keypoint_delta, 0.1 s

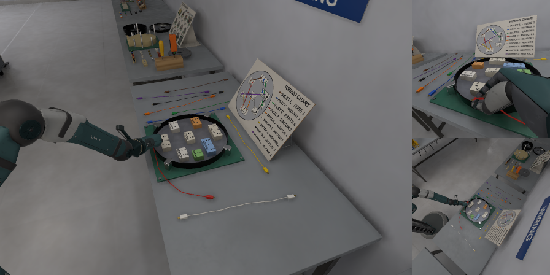R -237 702 808, -24 67 70, 94 -2 34, 2, tips 16 34 125, 16 58 127, 7 45 63. Base. Camera 766, 0 65 76, 100 0 0

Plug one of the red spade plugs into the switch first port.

R500504499504500502496500499t500508498i501491498m500500500 B500500500
